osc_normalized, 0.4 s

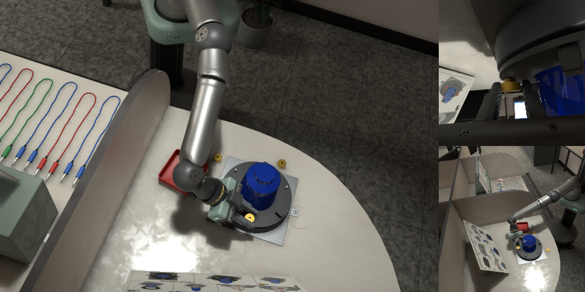R 831 28 61, 42 71 -57, -86 51 0, 28. Base. Camera 1218 -300 1169, -47 23 -85, 25 96 12

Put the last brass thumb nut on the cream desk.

[-0.034, -0.067, 0.013, -0.001, -0.001, -0.212, 0.49, 0.000, 0.000, 0.000]
